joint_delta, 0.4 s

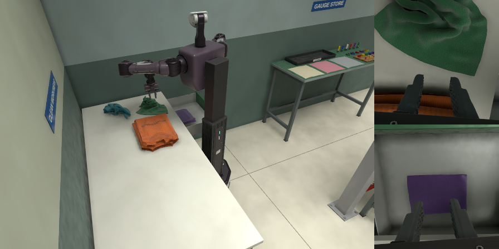R joints 87 50 -102 133 -81 -11 96, 314 -165 981, 0 0 -100, -97 23 0, 35. L joints 91 53 -108 116 -74 -7 -49, 398 209 960, 0 0 -100, -37 -93 0, 34. Torso joints 825. Base. Camera -1081 1055 1921, 62 -51 -60, -65 -76 -3

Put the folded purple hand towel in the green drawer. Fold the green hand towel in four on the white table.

R583282408417589545658500 L506504478412524521493500 B500500500
